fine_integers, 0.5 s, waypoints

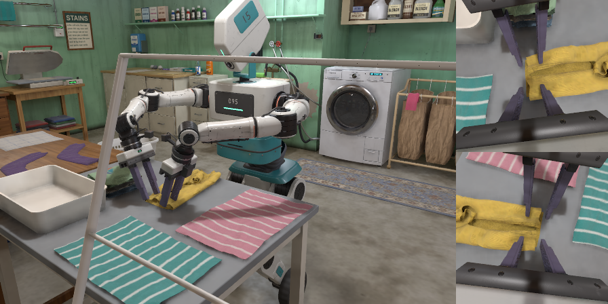R 590 -20 32, -6 37 -93, 99 13 -1, 44. L 584 66 31, 5 -37 -93, -99 -14 0, 44. Base. Camera 1339 941 553, -74 -60 -30, -63 78 -1
58987,-2038,3221,-18613,-21277,-3549,4431,58361,6567,3121,21643,-18744,4107,4426,0,0,0

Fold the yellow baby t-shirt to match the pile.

58864,-2184,1745,-18401,-20853,-2761,4430,58362,6554,1781,21384,-18206,3363,4426,-14,-1,0
